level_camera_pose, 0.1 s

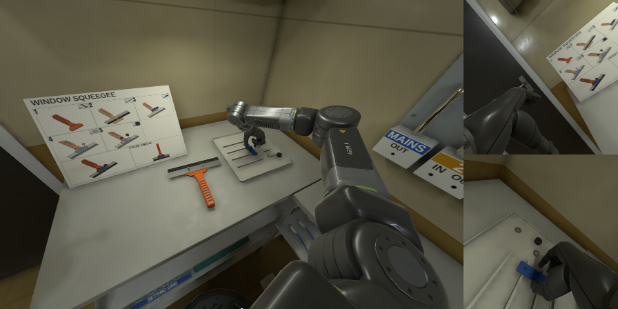R 132 463 585, 0 100 0, 88 0 47, 17, tips 15 25 125, 15 69 125, 6 44 75, -10 40 66, -22 39 60. L -507 340 114, -29 85 44, 47 53 -71, 96, tips 15 12 123, 21 -106 124, 4 -106 125, -13 -107 122, -28 -104 102. Base. Head -39 36. Camera 1301, 5 67 74, 100 -8 0
R533616396500600500588500547017t500500500i500500500m500500500r500500500l500500500 L373585278471585544547553429096t500500500i500500500m500500500r500500500l500500500 B500500500 E500500

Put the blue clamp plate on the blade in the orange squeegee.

R533617396500600500588500548017i500499500
